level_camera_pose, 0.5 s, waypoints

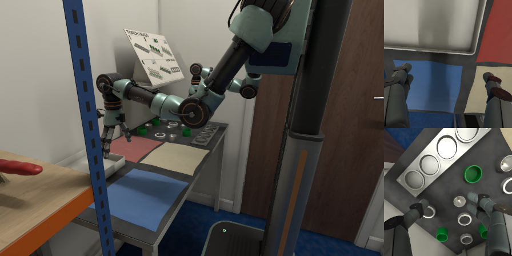R 29 321 1228, 0 100 0, -84 0 -54, 71, tips 0 -45 146, 12 43 147, -12 43 147. L -273 341 716, 0 100 0, 32 0 95, 126, tips 0 75 145, 12 -74 147, -12 -74 147. Base. Camera 1216, 1 34 94, 100 -3 0
R507580557500600500416500446071t500500500i500500500m500500500 L432585429500600500532500595126t500500500i500500500m500500500 B500500500

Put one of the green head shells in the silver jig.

R500591544501600500400501500080t500496500i500505500m500505500
